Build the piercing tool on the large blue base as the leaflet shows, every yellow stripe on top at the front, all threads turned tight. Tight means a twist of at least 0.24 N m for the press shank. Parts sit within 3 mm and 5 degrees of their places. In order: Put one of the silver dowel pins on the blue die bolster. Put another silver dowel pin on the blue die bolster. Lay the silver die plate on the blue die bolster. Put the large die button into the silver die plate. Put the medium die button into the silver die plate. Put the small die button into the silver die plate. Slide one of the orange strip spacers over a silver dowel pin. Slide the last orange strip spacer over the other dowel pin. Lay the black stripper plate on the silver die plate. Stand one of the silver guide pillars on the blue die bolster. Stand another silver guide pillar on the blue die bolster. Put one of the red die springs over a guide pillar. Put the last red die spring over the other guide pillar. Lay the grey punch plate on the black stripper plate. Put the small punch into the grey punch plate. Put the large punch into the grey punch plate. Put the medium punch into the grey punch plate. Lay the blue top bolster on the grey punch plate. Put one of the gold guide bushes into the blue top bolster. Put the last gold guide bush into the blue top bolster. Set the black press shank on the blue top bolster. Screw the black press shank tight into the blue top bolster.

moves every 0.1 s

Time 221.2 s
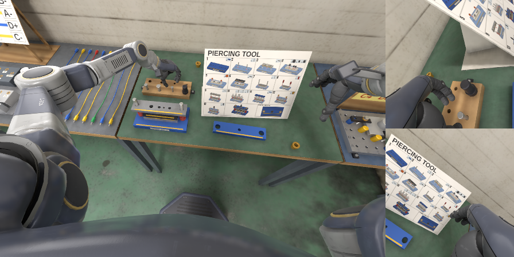C562 R589591321500600500515500599096t515488623i521606624m504606625r487607622l472604602e618591246 L475650394500600500419500441040t515481624i524426625m506425625r490460567l478461560e415576316 E508562

L500506499
L500501499
hold
hold
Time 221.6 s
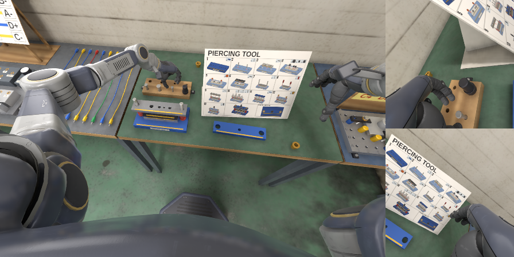C562 R589591321500600500515500599096t515488623i521606624m504606625r487607622l472604602e618591246 L475652394500600501419500441040t515481624i524426625m506425625r490460567l478461560e416577316 E508562

L500506498t500495500i500505500m500505500
L499512497499499500500
L499513498t500495500i500505500m500505500
L499510499t500496500i500505500m500505500
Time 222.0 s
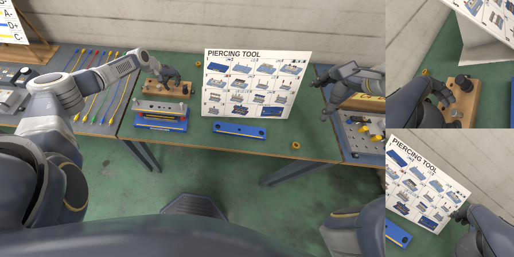C562 R589591321500600500515500599096t515488623i521606624m504606625r487607622l472604602e618591246 L475657394500600499420500440030t515476624i524431625m506431626r490460567l478461560e417580316 E508562

L500506498t500496500i500505500m500505500
Lt500496500i500505500m500505500
Lt500496500i500505500m500506500
Lt499496500i500505500m500505500
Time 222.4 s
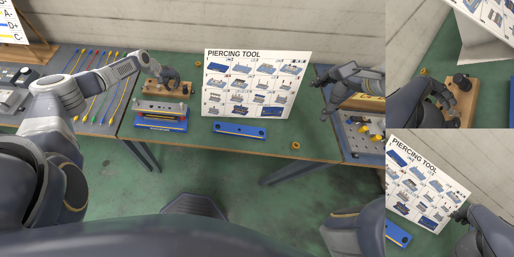C562 R589591321500600500515500599096t515488623i521606624m504606625r487607622l472604602e618591246 L475658393500600500420500441019t516471624i524438625m506438626r490460567l478461560e418581316 E508562

Lt499496500i500505500m500506500
Lt500496500i500505500m500506500
Lt500496500i500505500m500506500
Lt500495500i500506500m500506500
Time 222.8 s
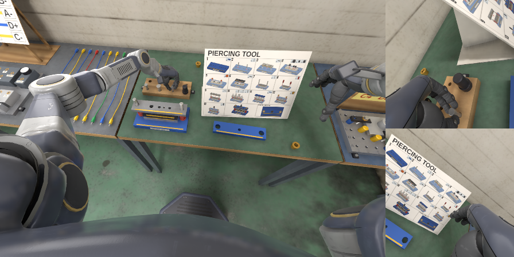C562 R589591321500600500515500599096t515488623i521606624m504606625r487607622l472604602e618591246 L475658393500600500420500441009t515467625i524443626m506444626r490460567l478461560e418581316 E508562

Lt500501500i500506500m500501500
Lt500497499i499502499m500502499r500500499
Lt501491497i499502498m500503497r500500498l501500498
Lt501488496m500504497r500500497
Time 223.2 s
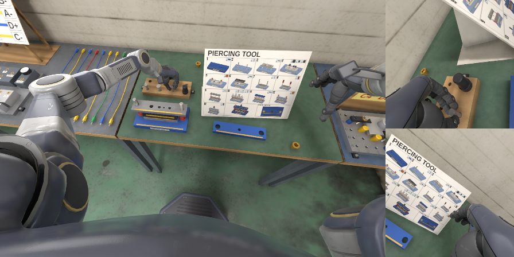C562 R589591321500600500515500599096t515488623i521606624m504606625r487607622l472604602e618591246 L475658393500600500420500441007t515467624i524445625m506445625r490460565l479461559e418581316 E508562

Lt501491498m500503499r500500497l501500497
Lt500494499i499504499m500504499r500500497
Lr500500497l501500497
Lt500494498r500500497
